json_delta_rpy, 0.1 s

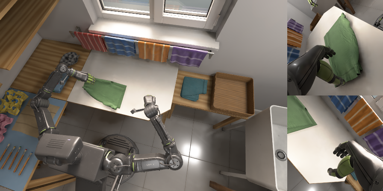R 448 -292 936, 1 1 -100, 94 34 1, 50, tips 15 14 124, 21 79 125, 4 79 125, -12 80 122, -27 82 109. L 555 254 867, 17 0 -99, 3 100 1, 88, tips 15 5 124, 21 -98 125, 4 -99 126, -13 -99 122, -28 -99 105. Base. Camera 138 -409 1887, 36 16 -92, 25 -97 -7

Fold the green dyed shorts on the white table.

{"left": {"position": {"x": -1.7, "y": -3.9, "z": -6.4}, "rotation": {"roll": 0.0, "pitch": 0.2, "yaw": 0.3}}}
